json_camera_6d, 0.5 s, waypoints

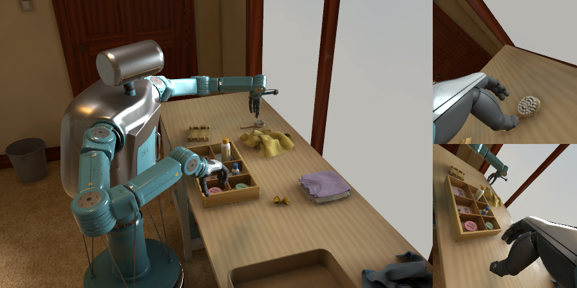R -7 141 1279, 15 79 59, 64 -53 55, 54, tips 15 12 124, 21 81 125, 4 82 125. L 198 -161 1997, 3 88 48, 22 47 -86, 48, tips 15 -16 124, 24 -78 125, 7 -78 125. Base. Camera 915, -3 -87 -48
{"right": {"position": [-0.007, 0.141, 1.279], "rotation": [-0.753, -0.299, 0.586, 0.641, -0.533, 0.552], "gripper": 0.054, "thumb": [0.015, 0.012, 0.124], "index": [0.021, 0.081, 0.125], "middle": [0.004, 0.082, 0.125]}, "left": {"position": [0.198, -0.161, 1.997], "rotation": [0.975, -0.133, 0.176, 0.219, 0.465, -0.858], "gripper": 0.048, "thumb": [0.015, -0.016, 0.124], "index": [0.024, -0.078, 0.125], "middle": [0.007, -0.078, 0.125]}, "base": [0.000, 0.000, 0.000]}

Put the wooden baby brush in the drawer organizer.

{"right": {"position": [-0.007, 0.141, 1.279], "rotation": [-0.753, -0.299, 0.586, 0.641, -0.533, 0.552], "gripper": 0.055, "thumb": [0.015, 0.011, 0.124], "index": [0.021, 0.081, 0.125], "middle": [0.004, 0.082, 0.125]}, "left": {"position": [0.221, -0.123, 2.027], "rotation": [0.977, -0.129, 0.169, 0.210, 0.466, -0.859], "gripper": 0.048, "thumb": [0.015, -0.015, 0.124], "index": [0.023, -0.079, 0.125], "middle": [0.007, -0.078, 0.125]}, "base": [0.000, 0.000, 0.000]}
